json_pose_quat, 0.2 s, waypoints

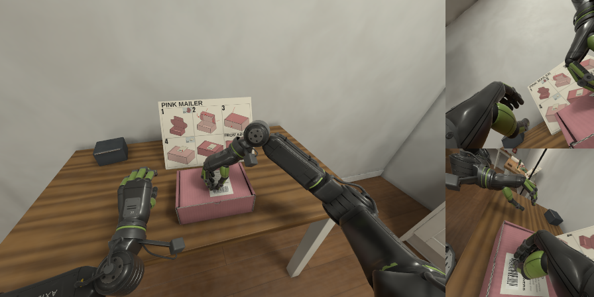R 471 -86 924, -8 10 -99, 35 94 7, 5, tips 15 38 124, 21 56 125, 3 58 126, -12 57 122, -27 59 109. L 486 93 973, 89 -11 -45, -45 4 -89, 30, tips 15 -24 124, 21 -70 125, 4 -69 125, -12 -70 122, -27 -72 109. Base. Camera 107 -21 1334, 79 -20 -58, -25 -97 0
{"right": {"position": [0.471, -0.086, 0.924], "rotation": [0.048, -0.173, -0.983, -0.042], "gripper": 0.005, "thumb": [0.015, 0.038, 0.124], "index": [0.021, 0.056, 0.125], "middle": [0.003, 0.058, 0.126], "ring": [-0.012, 0.057, 0.122], "little": [-0.027, 0.059, 0.109]}, "left": {"position": [0.486, 0.093, 0.973], "rotation": [0.346, -0.567, 0.635, -0.396], "gripper": 0.030, "thumb": [0.015, -0.024, 0.124], "index": [0.021, -0.070, 0.125], "middle": [0.004, -0.069, 0.125], "ring": [-0.012, -0.070, 0.122], "little": [-0.027, -0.072, 0.109]}, "base": [0.000, 0.000, 0.000]}

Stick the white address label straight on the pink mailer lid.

{"right": {"position": [0.465, -0.118, 0.922], "rotation": [0.053, -0.174, -0.983, -0.040], "middle": [0.003, 0.060, 0.127], "little": [-0.027, 0.060, 0.109]}, "left": {"position": [0.486, 0.092, 0.973]}}
